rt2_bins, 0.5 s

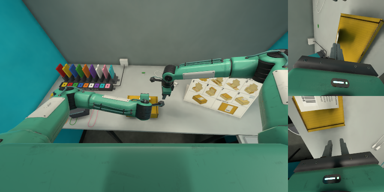R 541 -138 137, -1 0 -100, 100 -4 -1, 25. L 494 -6 162, 73 -3 -69, -69 3 -73, 0. Base. Head 0 55. Camera 128 -1 732, 57 0 -82, 0 -100 0

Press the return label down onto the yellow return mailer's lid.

0 128 128 128 128 128 128 197 112 129 102 128 128 128 255 128 128 128 128 128
